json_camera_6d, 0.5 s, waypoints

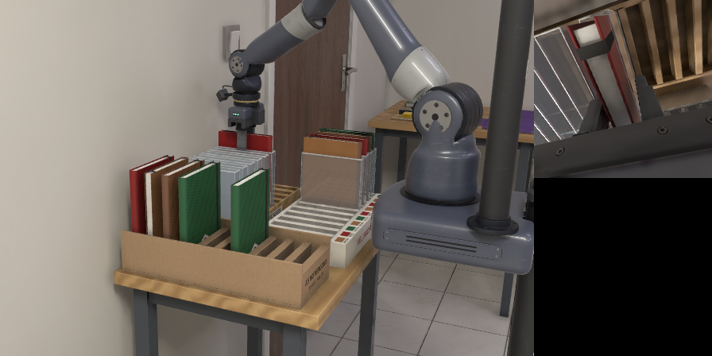R -54 -65 1668, -2 96 28, 41 -24 88, 31. Base. Camera 564, 2 -96 -28
{"arm": {"position": [-0.054, -0.065, 1.668], "rotation": [-0.910, -0.131, 0.393, 0.414, -0.244, 0.877], "gripper": 0.031}, "base": [0.000, 0.000, 0.000]}

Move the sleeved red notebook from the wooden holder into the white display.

{"arm": {"position": [-0.054, -0.068, 1.667], "rotation": [-0.910, -0.130, 0.394, 0.414, -0.244, 0.877], "gripper": 0.021}, "base": [0.000, 0.000, 0.000]}
